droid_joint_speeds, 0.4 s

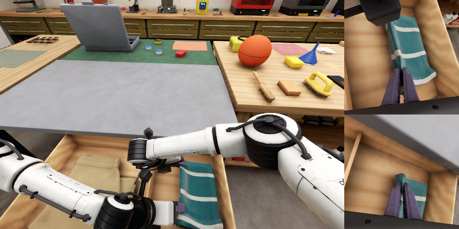R joints 77 -12 -113 73 -118 95 81, 457 1 765, 35 -45 -82, 9 -86 51, 8. L joints 61 38 -111 133 15 -57 115, 300 -2 767, 32 -50 -80, -9 -86 50, 8. Torso joints 347. Base. Head 6 43. Camera 153 8 1322, 73 7 -68, 10 -100 0

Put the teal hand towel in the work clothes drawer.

[-0.10, -0.09, -0.02, -0.16, -0.09, -0.16, 0.03, 0.97, -0.07, 0.10, -0.06, -0.02, -0.10, -0.04, -0.05, 0.96, 0.000, 0.000, 0.000, 0.000, 0.00, 0.00]
